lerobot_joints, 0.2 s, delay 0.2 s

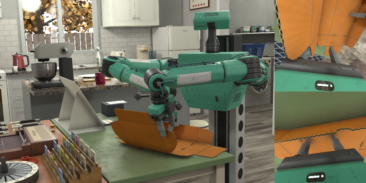R joints 98 21 -108 114 78 -74 95, 497 -16 16, 21 0 -98, -2 100 0, 66. L joints 99 19 -102 58 114 -103 -51, 686 151 121, -34 0 -94, -94 0 34, 58. Torso joints 517. Base. Camera 1717 888 457, -75 -64 -15, -65 76 -4
{"right_j1.pos": 98.2, "right_j2.pos": 20.6, "right_j3.pos": -107.6, "right_j4.pos": 114.4, "right_j5.pos": 78.4, "right_j6.pos": -74.2, "right_j7.pos": 95.2, "right_grip.pos": 60, "left_j1.pos": 98.8, "left_j2.pos": 18.8, "left_j3.pos": -101.7, "left_j4.pos": 57.5, "left_j5.pos": 114.1, "left_j6.pos": -103.0, "left_j7.pos": -51.3, "left_grip.pos": 53, "t1.pos": 516.5, "forward.pos": 0.0, "left.pos": 0.0, "turn_left.pos": 0.0}

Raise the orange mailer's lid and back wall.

{"right_j1.pos": 96.7, "right_j2.pos": 20.4, "right_j3.pos": -108.7, "right_j4.pos": 113.6, "right_j5.pos": 76.8, "right_j6.pos": -73.1, "right_j7.pos": 96.0, "right_grip.pos": 60, "left_j1.pos": 98.7, "left_j2.pos": 18.5, "left_j3.pos": -101.7, "left_j4.pos": 57.2, "left_j5.pos": 114.3, "left_j6.pos": -104.0, "left_j7.pos": -51.8, "left_grip.pos": 53, "t1.pos": 515.0, "forward.pos": 0.1, "left.pos": 0.0, "turn_left.pos": 0.0}
